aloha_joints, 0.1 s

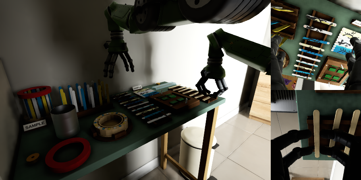R joints -3 -22 12 123 120 148 119, 318 -183 23, 0 0 -100, 100 7 0, 13, tips 18 -14 131, 18 14 130, -18 14 130, -18 -14 130. L joints -5 11 67 27 49 -133 163, 588 151 147, 0 0 -100, 32 -95 0, 126, tips 18 74 147, 18 -74 147, -18 -74 147, -18 74 147. Torso joints 713. Base. Camera -18 440 280, 81 -50 -33, -54 -84 -4
[-0.091, 0.196, 1.165, 0.476, 0.858, -2.324, 2.842, 1.00, 0.018, 0.074, 0.147, 0.018, -0.074, 0.147, -0.018, -0.074, 0.147, -0.018, 0.074, 0.147, -0.057, -0.386, 0.201, 2.151, 2.097, 2.582, 2.083, 0.10, 0.018, -0.014, 0.131, 0.018, 0.014, 0.130, -0.018, 0.014, 0.130, -0.018, -0.014, 0.130, 0.713, 0.000, 0.000, 0.000]

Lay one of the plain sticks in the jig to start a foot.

[-0.091, 0.195, 1.165, 0.476, 0.857, -2.324, 2.842, 1.00, 0.018, 0.074, 0.147, 0.018, -0.074, 0.147, -0.018, -0.074, 0.147, -0.018, 0.074, 0.147, -0.060, -0.371, 0.169, 2.143, 2.138, 2.525, 2.130, 0.11, 0.018, -0.015, 0.131, 0.018, 0.015, 0.130, -0.018, 0.015, 0.130, -0.018, -0.015, 0.130, 0.713, 0.000, 0.000, 0.000]
